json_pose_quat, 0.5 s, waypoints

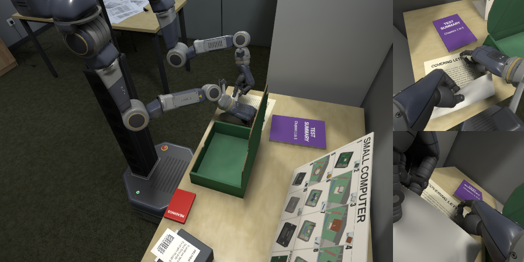R 513 52 -4, 17 12 -98, 97 15 19, 0, tips 33 78 94, 28 109 122, 6 40 64, -10 38 59, -22 37 54. L 433 143 60, -43 -45 -79, -89 6 45, 0, tips 15 -40 125, 17 -52 126, 6 -44 65, -10 -41 58, -22 -41 53. Base. Camera 654 -724 786, -31 61 -73, 93 37 -9
{"right": {"position": [0.513, 0.052, -0.004], "rotation": [0.027, 0.645, 0.757, 0.103], "gripper": 0.000, "thumb": [0.033, 0.078, 0.094], "index": [0.028, 0.109, 0.122], "middle": [0.006, 0.040, 0.064], "ring": [-0.010, 0.038, 0.059], "little": [-0.022, 0.037, 0.054]}, "left": {"position": [0.433, 0.143, 0.060], "rotation": [0.327, 0.684, -0.652, -0.002], "gripper": 0.000, "thumb": [0.015, -0.040, 0.125], "index": [0.017, -0.052, 0.126], "middle": [0.006, -0.044, 0.065], "ring": [-0.010, -0.041, 0.058], "little": [-0.022, -0.041, 0.053]}, "base": [0.000, 0.000, 0.000]}

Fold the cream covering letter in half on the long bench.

{"right": {"position": [0.510, 0.051, -0.008], "rotation": [0.023, 0.646, 0.757, 0.093], "index": [0.028, 0.104, 0.123], "ring": [-0.010, 0.037, 0.060], "little": [-0.021, 0.037, 0.054]}, "left": {"position": [0.454, 0.141, 0.047], "rotation": [0.368, 0.683, -0.629, -0.056], "thumb": [0.016, -0.049, 0.122], "index": [0.018, -0.043, 0.123], "ring": [-0.010, -0.042, 0.057], "little": [-0.022, -0.042, 0.052]}}
